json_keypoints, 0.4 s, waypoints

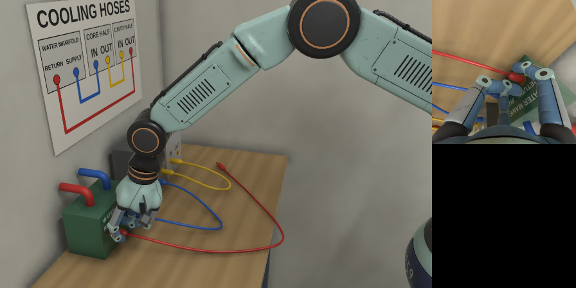R 651 -25 56, 24 -4 -97, 96 -13 24, 33, tips 0 23 116, 22 13 147, -21 13 147. Base. Camera 401 604 565, 10 -90 -41, -99 -11 0
{"arm": {"points": [622.3, -20.6, 172.4, 626.1, -21.9, 49.6, 676.6, -28.5, 62.5], "thumb": [0.0, 23.1, 116.0], "index": [21.5, 12.7, 146.7], "middle": [-21.3, 12.7, 146.7]}, "base": [0.0, 0.0, 0.000]}

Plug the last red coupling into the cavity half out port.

{"arm": {"points": [617.0, -31.2, 195.1, 620.9, -32.3, 72.2, 672.3, -39.5, 85.6], "thumb": [0.0, 23.0, 116.1], "index": [21.4, 13.1, 146.7], "middle": [-21.3, 12.5, 146.7]}, "base": [0.6, -0.5, 0.000]}
